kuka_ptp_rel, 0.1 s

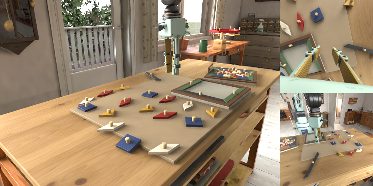R joints -17 37 103 2 43 -48, 741 224 932, -6 1 -100, 90 -44 -6, 56. Torso joints 84. Camera 152 1122 1198, 63 -70 -35, -75 -67 -2

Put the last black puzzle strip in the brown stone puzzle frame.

PTP_REL {A1 1.24, A2 1.73, A3 -3.92, A4 -0.06, A5 2.58, A6 -0.32}
